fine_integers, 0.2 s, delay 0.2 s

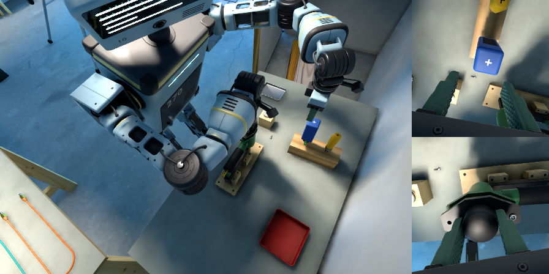R 389 19 999, 0 2 -100, 14 -99 -1, 41. L 566 153 1033, -1 1 -100, 6 -100 -1, 57. Base. Camera 594 -385 1673, -40 35 -85, 82 56 -15
38900,1916,99949,-31188,-2167,-63,4113,56589,15287,103297,-31347,-986,85,5683,0,0,0

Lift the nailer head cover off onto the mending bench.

41101,1056,104471,-31192,-2163,-86,3121,50053,17370,98676,-31425,-94,117,3583,1,-4,1
